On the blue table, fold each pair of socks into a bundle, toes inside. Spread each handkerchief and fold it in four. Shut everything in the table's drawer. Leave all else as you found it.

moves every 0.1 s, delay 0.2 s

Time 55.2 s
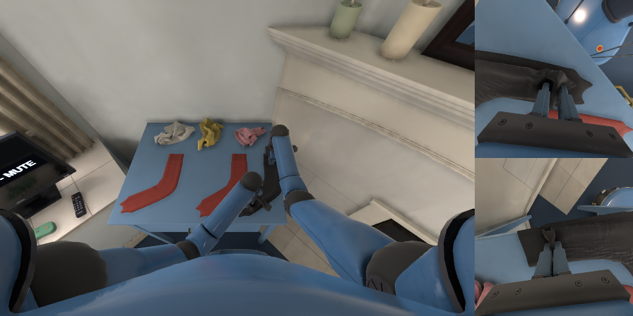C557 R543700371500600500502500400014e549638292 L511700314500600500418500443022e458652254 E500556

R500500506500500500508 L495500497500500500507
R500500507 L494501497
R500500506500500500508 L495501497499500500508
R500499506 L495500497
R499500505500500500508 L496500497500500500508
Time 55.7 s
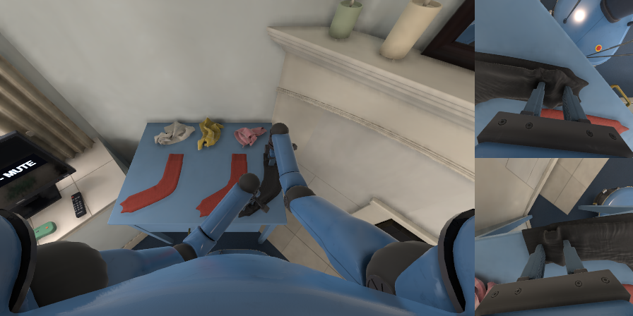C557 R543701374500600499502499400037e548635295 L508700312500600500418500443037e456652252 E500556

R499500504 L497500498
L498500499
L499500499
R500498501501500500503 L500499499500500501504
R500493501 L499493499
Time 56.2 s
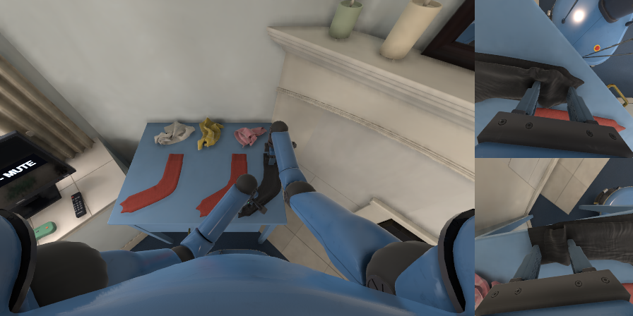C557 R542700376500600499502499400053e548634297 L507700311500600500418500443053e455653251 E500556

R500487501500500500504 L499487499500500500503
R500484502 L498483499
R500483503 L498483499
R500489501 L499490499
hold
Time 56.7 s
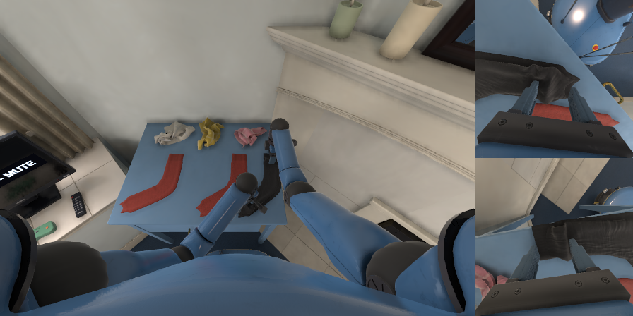C557 R542696377500600500502500400060e548634297 L506695310500600500418500443060e455653251 E500556

hold
hold
R498496489500506500500 L485495502501500499500
R496491477500511500500 L469489505503500499500
R493488468500514500500 L458487506504500498500
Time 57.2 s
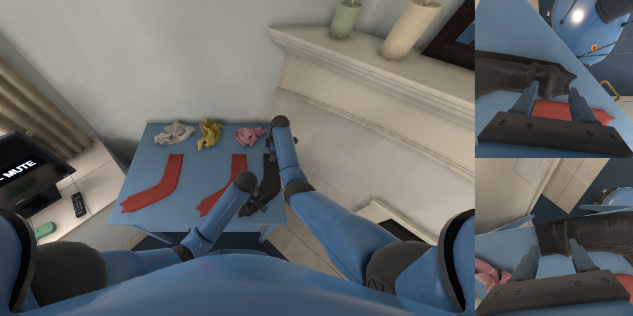C557 R542693377500600500500500400060e548633297 L505693310500600500418500443060e455653251 E500556

R491488464500516500500 L454488506504501498500
R490493463500517500500 L456492505
R487497464501517500500 L460496504502500500497
R483500463501517500500 L462499504501500501497
R479502460500517499500 L463500502
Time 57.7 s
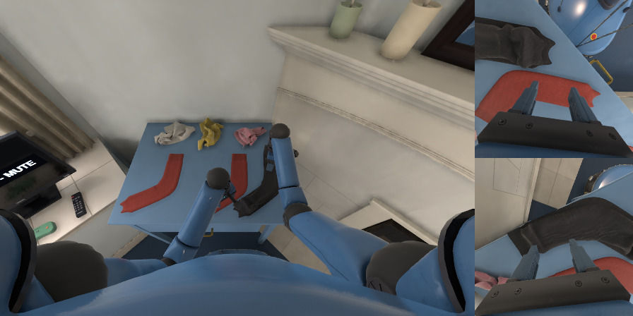C557 R538688359500600501472501404060e548643283 L483687313503600506418506444060e447654243 E500556

R475502457500516499500 L463500501
R472502456501514499500 L463500501501500501500
R470503457501513500500 L465500501
R470504458501513500500 L467500501500500502497
R472504461500513500500 L471500501
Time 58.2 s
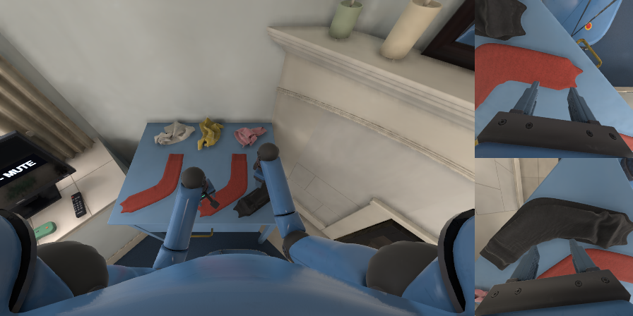C557 R525688336502600503445504417060e546651263 L462687314503600507417506444057e444654237 E500556

R473504464500514500500 L474500500
R476505470501515499500 L478500500
R480506475501516499500 L482500500501499501500
R485507482501513500500 L488500500
R490509487500509500500 L492500500500500501497
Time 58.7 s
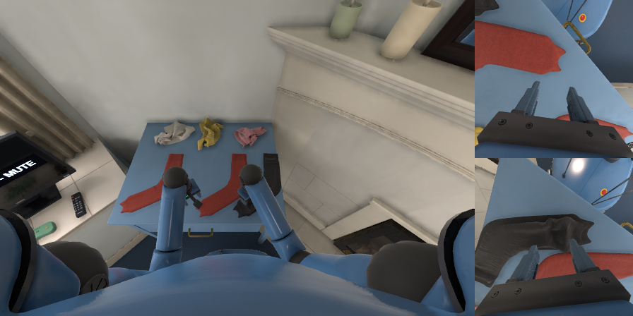C557 R511691316505600504425507435060e547654248 L448687314502600507418505444054e444654235 E500556

R492512491 L494500500500500501497
R493514493 L495501500500500501500
R494514494 L497501500
R496512495 L498500500
R498507497 L498500500
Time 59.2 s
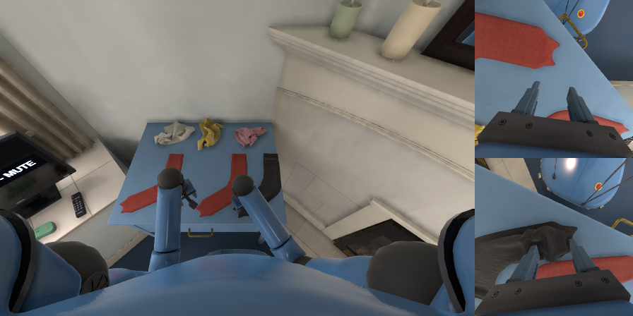C557 R506697310506600504418507444060e549654245 L443687314500600507418504443051e445654234 E500556

hold
hold
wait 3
R500501500
R500502500
R501502501500500500492
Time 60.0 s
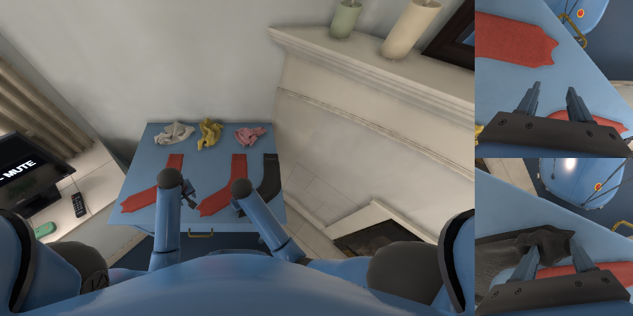C557 R505700309505600504418507443060e549654244 L443688314500600507418504443051e445654234 E500556

R502501502
R503500502500500500484
R503500502
R504501502500500500492
R504502502
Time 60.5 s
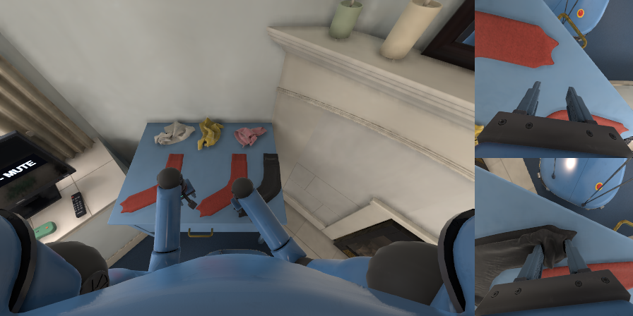C557 R506700310505600504418507443044e549654244 L443688314500600507418504443051e445654234 E500556

R503503502500500500493
R504503502
R504504503500500500491
R504503503
R504503502500500500492
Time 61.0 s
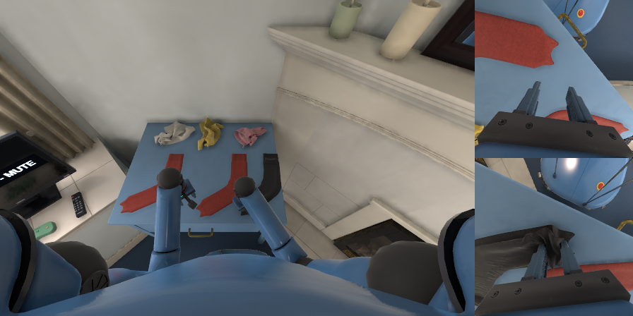C557 R508701311505600504418507443023e550654244 L443688314500600507418504443051e445654234 E500556

R504504502
R504504502500500500494
R504503502500500500494
R503503501
hold
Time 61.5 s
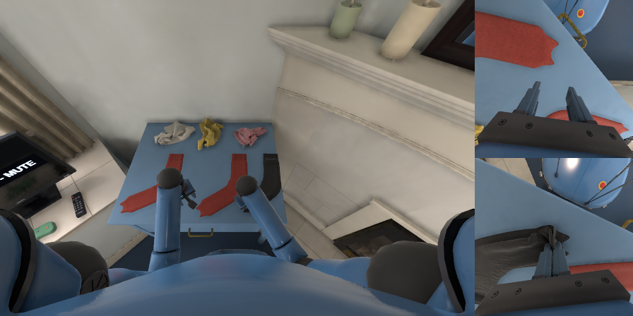C557 R509701313505600504418507443006e550654244 L443688314500600507418504443051e445654234 E500556

hold
hold
R501504501
hold
hold
R501504500
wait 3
R502494501498499502500
R505488502497498503500
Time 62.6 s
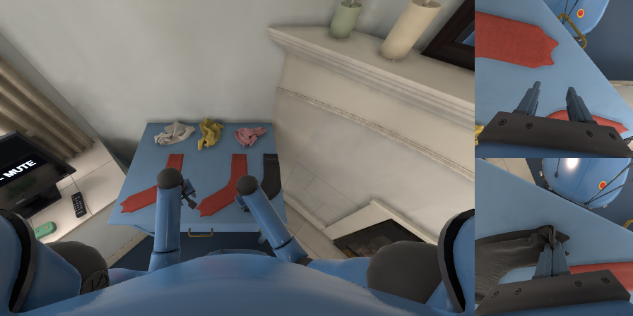C557 R510701313505600504418507443006e550654244 L443688314500600507418504443051e445654234 E500556

R506484504498497504500
R507482505499496503500
R510482507501494502500
R513484510503494502500
R514487510503494502500
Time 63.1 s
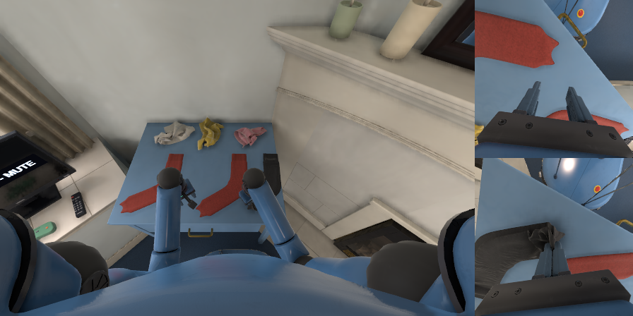C557 R513693315500600502421501439006e549654245 L443687314500600507418504443051e445654234 E500556

R512490509503495501500
R507495505
hold
hold
hold
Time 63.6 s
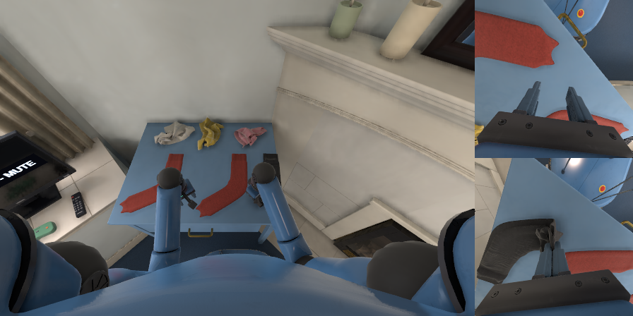C557 R518688319497600506426502433006e550654245 L443688314500600507418504443051e445654234 E500556

hold
hold
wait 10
R506498505500497500500
R512496511501494499500
R516495514501493499500
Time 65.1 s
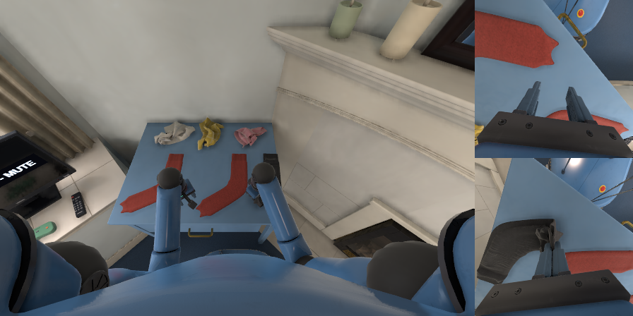C557 R518688319497600506426502432006e550654245 L443688314500600507418504443051e445654234 E500556

R518495516500492499500
R517497517500492499500
R515500516499493499500
R514503516498493499500
R513506517498494499500
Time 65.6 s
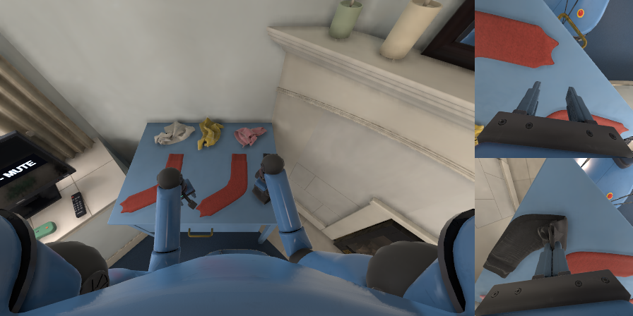C557 R527686327498600506437503423006e549653250 L443688314500600507418504443051e445654234 E500556

R511509517497494498500
R511511516497494498500
R510513515498495499500
R509515514499496500500
R508516513500497500500
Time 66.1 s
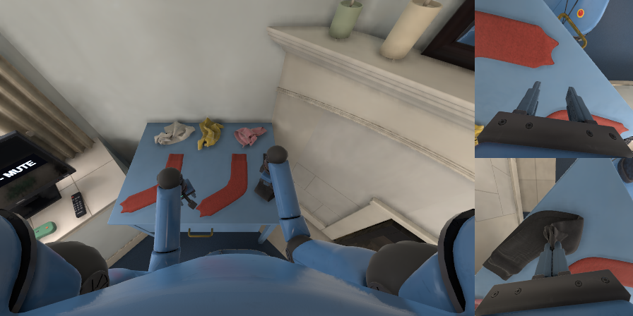C557 R534691336500600500446500416006e548652259 L443688314500600507418504443051e445654234 E500556

R506514510
R503509505
R501503502501499500500
hold
hold
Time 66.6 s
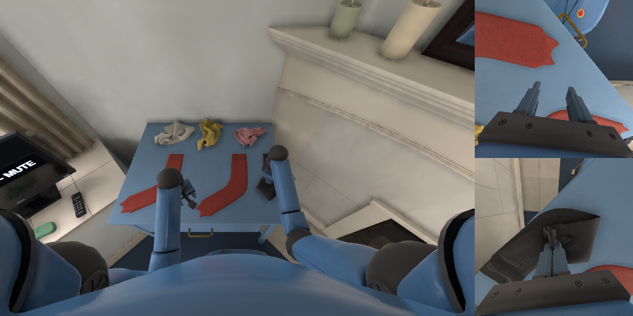C557 R537698342500600500449500414006e549651264 L443688314500600507418504443051e445654234 E500556

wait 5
R501500500500500500504
R501500501499500500515
R502500502
R502500503500500499526
R502499503
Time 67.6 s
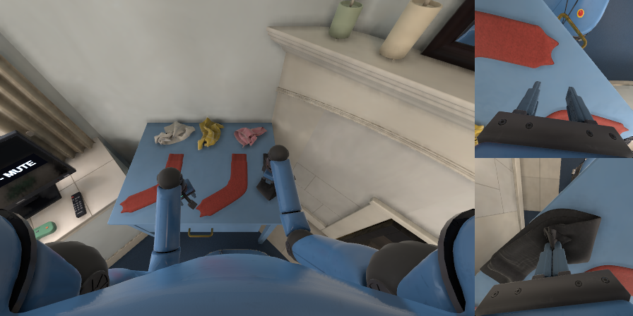C557 R537698342500600500450500414006e549651264 L443688314500600507418504443051e445654234 E500556

R501499502500500500517
R501498502
R502496502500500500510
R503488505500496500500
R504480509500492500508
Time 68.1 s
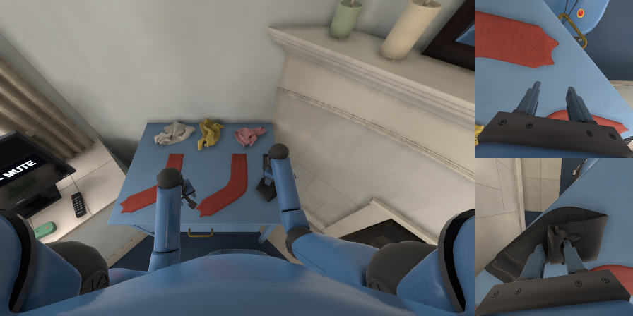C557 R538697343500600500450500414038e549650265 L443688314500600507418504443051e445654234 E500556

R505479515500489500500
R506483520500486500505
R506491527500484500500
R506498533500482500505
R505500537500483500500
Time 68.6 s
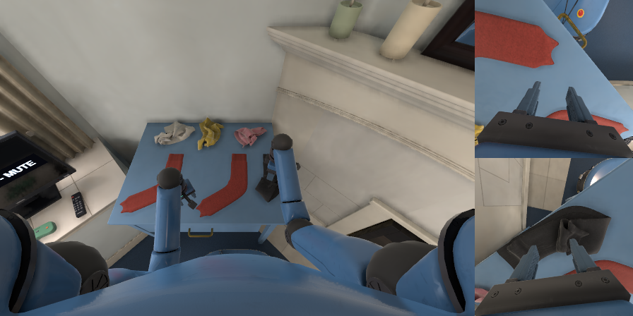C557 R540689350500600500464500407061e549648273 L443688314500600507418504443051e445654234 E500556

R504500537501485500506
R503500532501488500500
R502500525500491499500
R501499514
R500499505501499500500
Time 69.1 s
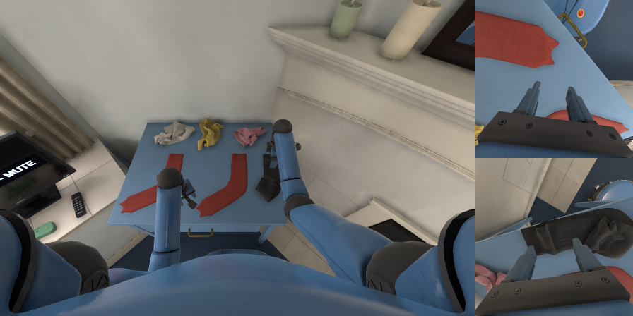C557 R543689368500600500493500400072e549639289 L443688314500600507418504443051e445654234 E500556

hold
hold
R500500499
hold
R500503504499499500489
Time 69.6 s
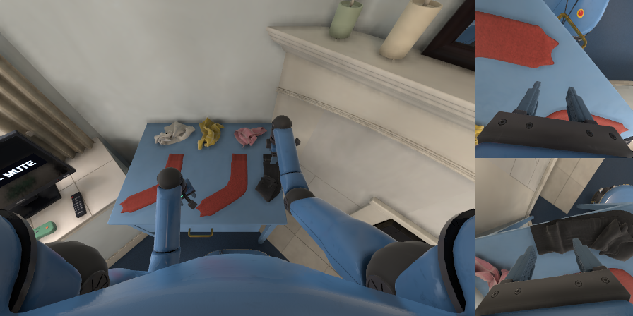C557 R543688372500600500497500400072e548637293 L443688314500600507418504443051e445654234 E500556

R500508511498498500500
R499513516496498500479
R499515517495498500500
R500515513497498501496
R500513507499499501500
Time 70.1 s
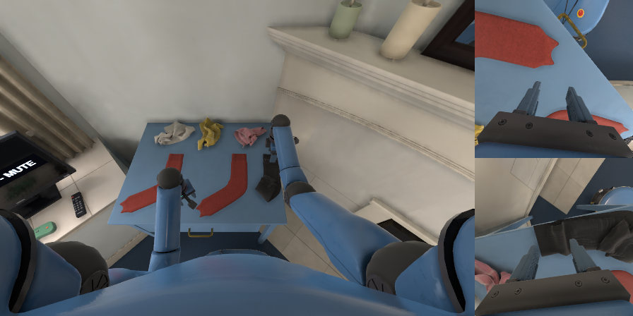C557 R543692376500600497499497400054e548632299 L443688314500600507418504443051e445654234 E500556

R500511503
R500509501
R500506500
hold
R500501500
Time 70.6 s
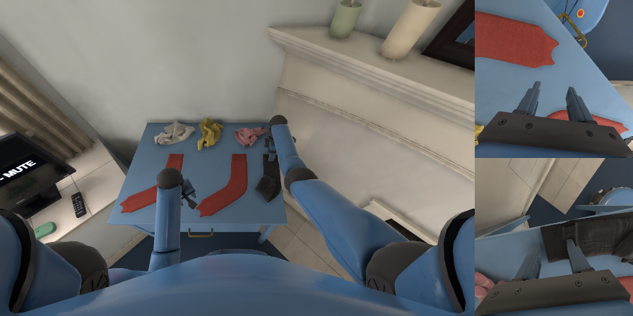C557 R543699380500600493501493400050e548625306 L443688314500600507418504443051e445654234 E500556

hold
hold
hold
R500500500
R500502500
R500503499500500500492
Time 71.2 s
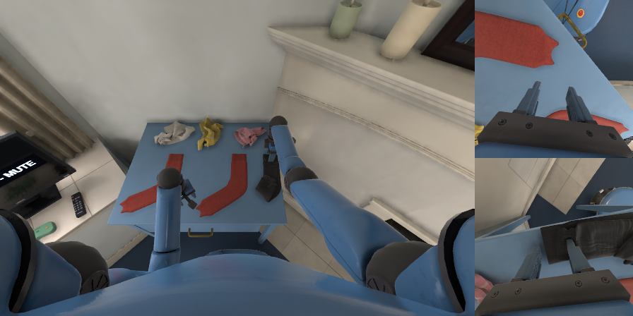C557 R543700380500600493501493400050e548625306 L443688314500600507418504443051e445654234 E500556

R500501497
R500500496500500500485
R500500496
R500500496500500500478
R500500496
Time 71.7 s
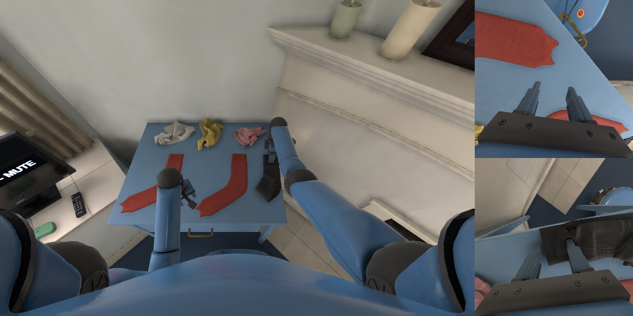C557 R543701379500600493501493400042e548626305 L443688314500600507418504443051e445654234 E500556

R500500496500500500493
R500500496
R500500496500500500492
R500501496
R500501496500500500487
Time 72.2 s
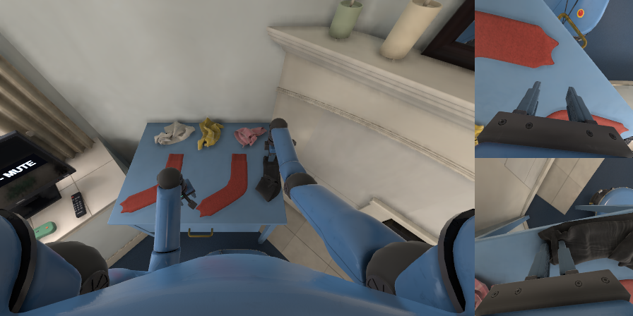C557 R543701377500600493501493400014e548629302 L443688314500600507418504443051e445654234 E500556

R500500496
R500501497
R500503498
R500504499
R500505499
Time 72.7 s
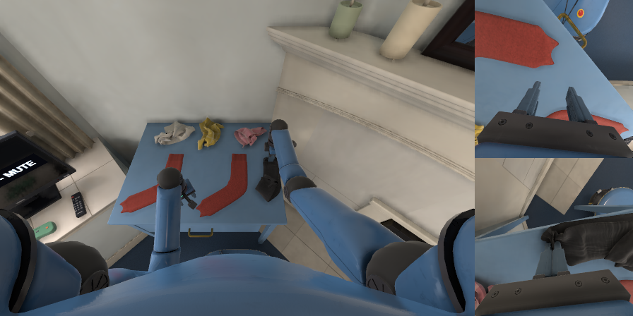C557 R543701375500600494501494400005e548631300 L443688314500600507418504443051e445654234 E500556

hold
hold
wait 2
R500494498502501500500
R499487495505502499500
R499482494506502499500
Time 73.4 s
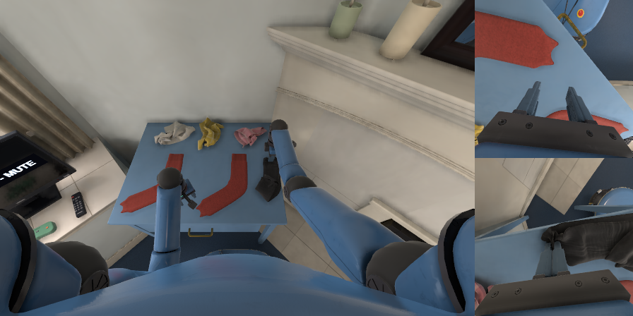C557 R543701376500600494501494400005e548631301 L443688314500600507418504443051e445654234 E500556

R499479493507503500500
R499479490509505499500
R499481487510506499500
R498482485510507499500
R498484483509507499500
